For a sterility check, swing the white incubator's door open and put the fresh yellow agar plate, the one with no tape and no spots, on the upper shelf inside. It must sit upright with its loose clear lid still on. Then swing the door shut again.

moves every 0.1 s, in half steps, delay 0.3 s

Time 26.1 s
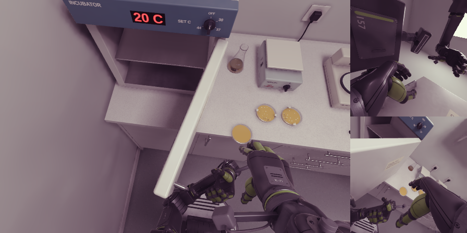C568 R542613259500600499514501599096t515488623i521606624m504606625r487607622l472604602e612583225 L535651258441424528500535594039t515480624i521426625m504426625r487425622l473423609e500725234

L565532538450530519500e501502494
L555546538452530519500e494512472
L543562537454530520500
L532572536456528522500
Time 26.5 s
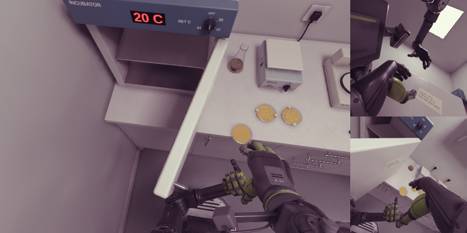C568 R542613259500600499514501599096t515488623i521606624m504606625r487607622l472604602e612584225 L552657268462436567512569572039t515480624i521426625m504426626r487425622l473423609e501724235

L528578538458528523500
L528578539458528523500e462510477
L530578540458528523500
L530576540458528521500
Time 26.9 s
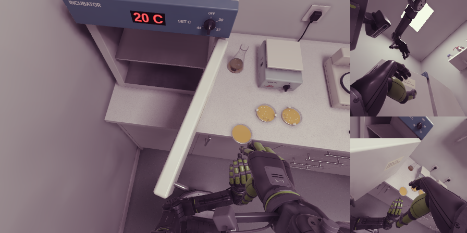C568 R542613259500600499514501599096t515488623i521606624m504606625r487607622l472604602e612584225 L562672277488460591511591541039t515480624i521426625m504426626r487425622l473423609e498728227

L525564535465524516500
L519548525472518514500
L511526515484510508500
hold
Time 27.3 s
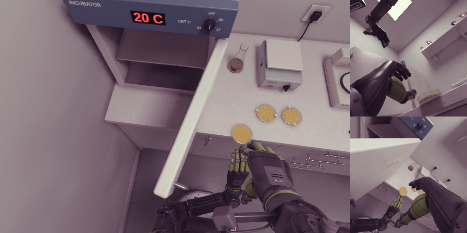C568 R542613259500600499514501599096t515488623i521606624m504606625r487607622l472604602e612584225 L570691287512491599501600509039t515480624i521426625m504426626r487425622l473423609e491729223

hold
hold
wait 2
L498498501
hold
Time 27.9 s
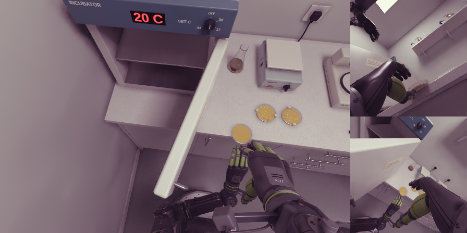C568 R542613259500600499514501599096t515488623i521606624m504606625r487607622l472604602e612584225 L572696289518501598496600500039t515480624i521426625m504426626r487425622l473423609e488730221

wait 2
L506500520500498500500
L509504539501496502500e516492526
L510504545501494502500e519490531
L508504543501494502500
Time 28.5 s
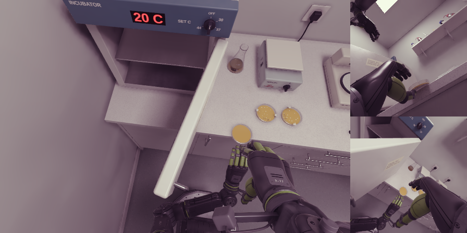C568 R542613259500600499514501599096t515488623i521606624m504606625r487607622l472604602e612584225 L572696290518501598496600500039t515480624i521426625m504426626r487425622l473423609e489729222

L506502526
hold
hold
hold
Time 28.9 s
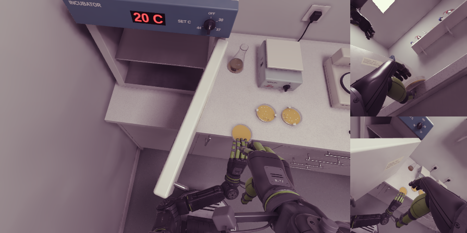C568 R542613259500600499514501599096t515488623i521606624m504606625r487607622l472604602e612583225 L574697300514500599495600501039t515480624i521426625m504426626r487425622l473423609e492728228

hold
hold
hold
L500500498
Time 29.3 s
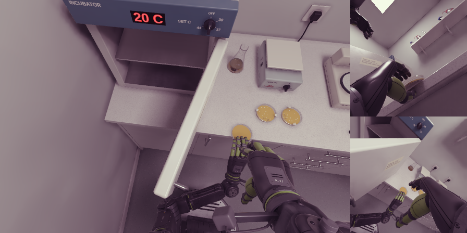C568 R542613259500600499514501599096t515488623i521606624m504606625r487607622l472604602e612584225 L574697300514500599495600501039t515480624i521426625m504426626r487425622l473423609e493728228

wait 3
Lt500489501i500511501m500512500r500512500l500513500
hold
Lt500489500i500512500m500513500r500513500l500512500
Li500508499m500506499r500506500l500505500
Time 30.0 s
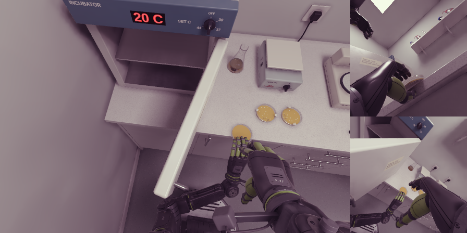C568 R542613259500600499514501599096t515488623i521606624m504606625r487607622l472604602e612584225 L574697300514500599495600501035t515478624i521428626m504429626r487428622l473426609e493728228

Lt500495500m500501500r500504500l500504500
Lt500499499i500502499m500501499r500506500l500507500
Lt500492497i500505498m500503498
Lt501485494i500509497m500505498r500503499
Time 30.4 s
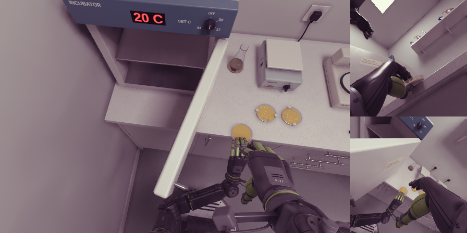C568 R542613259500600499514501599096t515488623i521606624m504606625r487607622l472604602e612584225 L574697300514500599495600501014t515468625i521439626m504440626r487440622l473437609e493728228

Lt502479492i500510496m500506498r501505498l500501500
Lt502481493
L499496498i499511497m500506498
L497490493i499511497
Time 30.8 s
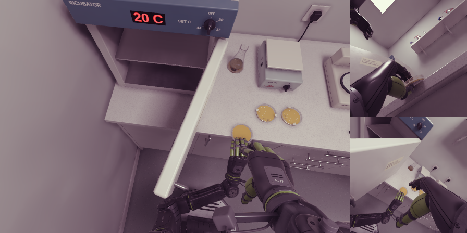C568 R542613259500600499514501599096t515488623i521606624m504606625r487607622l472604602e612584225 L574697300514500599495600501011t515467624i521441625m504441625r487442622l473444609e493728228

L497488493
L497492495500498498500i500512496
L499496498t500482494
Li499512495
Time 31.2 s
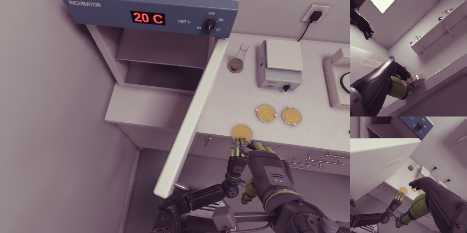C568 R542613259500600499514501599096t515488623i521606624m504606625r487607622l472604602e612584225 L574696299514500599494600501010t516466623i521440626m504441625r487443622l473444609e492728227

hold
hold
Lt499482493i500512496
L499498498
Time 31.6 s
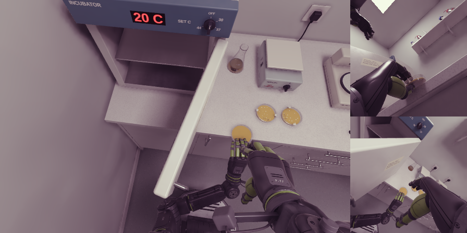C568 R542613259500600499514501599096t515488623i521606624m504606625r487607622l472604602e612584225 L574696299514500599495600501010t517466624i520440625m504442625r488444622l473444609e493728227

L497496487500502500500
L496494472t499482494
L491492459
L486496447
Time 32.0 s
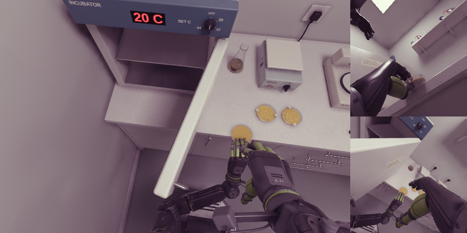C568 R542613259500600499514501599096t515488623i521606624m504606625r487607622l472604602e612584225 L573696298514500599495600501010t517466623i521440626m504442625r488444622l473444609e492728226

L479508433e469508464
L470524427t498482493e462508460
L459550441500496500500e455504463
L452570460500494500500e456500471
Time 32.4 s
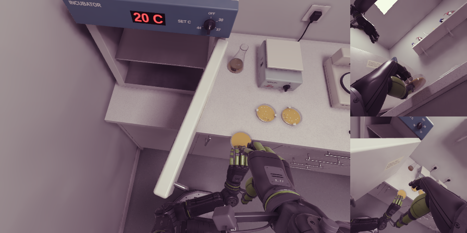C568 R542613259500600499514501599096t515488623i521606624m504606625r487607622l472604602e612583225 L571696286515500599495600501010t517466624i521440625m504442625r488444622l473444609e488730219

L442570478502492500500
L430558494502488500500
L416532507500482500500
L405514519498476500500e452490487
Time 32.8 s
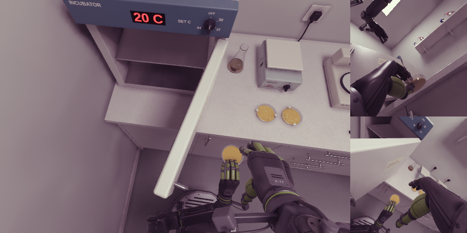C568 R542613259500600499514501599096t515488623i521606624m504606625r487607622l472604602e612583225 L562707277512500599495600500010t516466624i521440625m504442625r488444622l473444609e480730214

L400504524500474500500e450488492
L399500525500474500500e453486491
L399498525500474500500e453486491
L399500525500474500500e457484492
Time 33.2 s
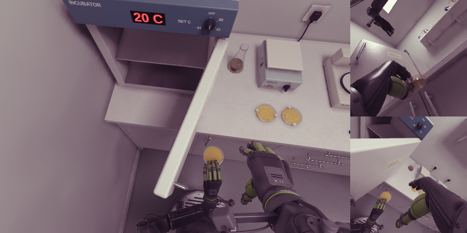C568 R542613259500600499514501599096t515488623i521606624m504606625r487607622l472604602e612583225 L542714279497500600495600500010t516466624i521440625m504442625r488444622l473444609e470729210

L401500526500474500500t498483494e459484492
L401500526500474500500e460482495
L399500525500474500500e462482497
L401498528500474500500r500504498e464480498
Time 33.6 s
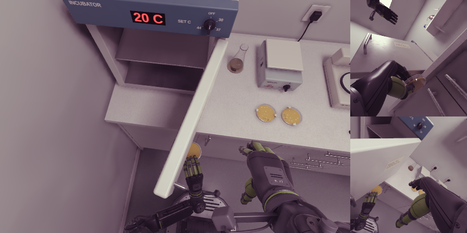C568 R542613259500600499514501599096t515488623i521606624m504606625r487607622l472604602e612584225 L519714284479500598495600499010t516466624i521440625m504442625r488444622l473444609e459725208

L403490528500478500500e459474500
L405480529500486500500
L409464530t497482494
L412450533500502502500r501503499
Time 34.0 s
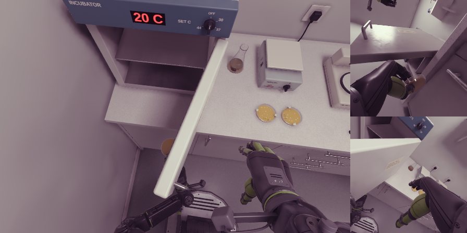C568 R541613259500600499514501599096t515488623i521606624m504606625r487607622l472604602e612584225 L496714290461500592496600498010t516466624i521440625m504442625r487444622l473444609e450721207

L414444533500506502500
L414442533502506500500e427420513
L420440534502506500500t498482493e434416517
L432436535500506500500
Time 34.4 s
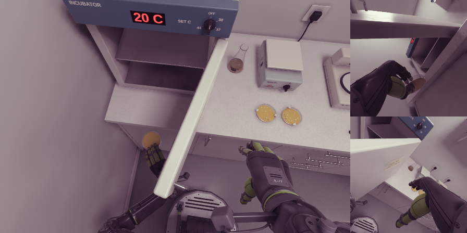C568 R541613259500600499514501599096t515488623i521606624m504606625r487607622l472604602e612584225 L475706297459500591495600497010t515467624i521441625m504442625r487444622l473444609e437711208

L462428538500508500500
L492418541500510500500
L515410543500512500500
L527406543500512500500
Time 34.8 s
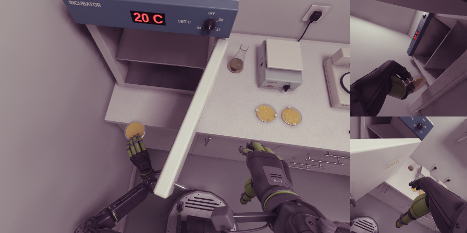C568 R541613259500600499514501599096t515488623i521606624m504606625r487607622l472604602e612584225 L458693305464500593495600498010t515467624i521441625m504442625r488444622l473444609e422693211

L531404544500512500500r500504498
L531404544500512500500
L531404542502512500500e502486535
L531406544502512500500t499482494r501504498
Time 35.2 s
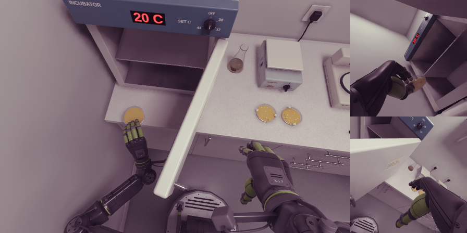C568 R541613259500600499514501599096t515488623i521606624m504606625r487607622l472604602e613584225 L462673315472501596495600498010t515467624i521441625m504442625r487444622l473444609e418684216

L530410548500512500500
L527420550500512500500
L523444559
L519468568500504500500r501503499
